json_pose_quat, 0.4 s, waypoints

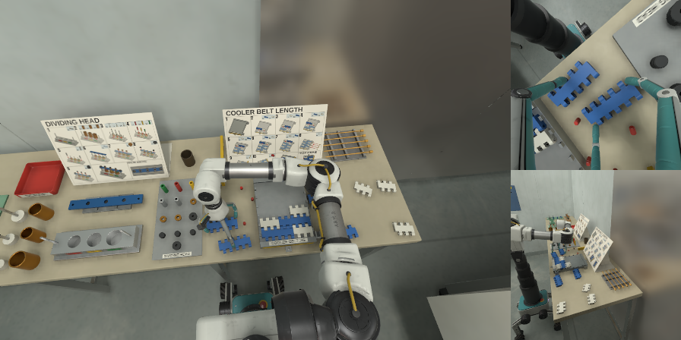R 357 82 25, -19 -8 -98, 90 39 -20, 131, tips 0 -72 200, 62 36 200, -62 36 200. Base. Head -6 60. Camera 69 -10 995, 49 -5 -87, -10 -99 0
{"arm": {"position": [0.357, 0.082, 0.025], "rotation": [0.057, -0.545, -0.832, 0.084], "gripper": 0.131, "thumb": [0.000, -0.072, 0.200], "index": [0.062, 0.036, 0.200], "middle": [-0.062, 0.036, 0.200]}, "base": [0.000, 0.000, 0.000], "head": [-0.100, 1.050]}

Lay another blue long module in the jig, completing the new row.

{"arm": {"position": [0.356, 0.083, 0.021], "rotation": [0.057, -0.545, -0.832, 0.083], "gripper": 0.124, "thumb": [0.000, -0.068, 0.200], "index": [0.058, 0.034, 0.200], "middle": [-0.058, 0.034, 0.200]}}
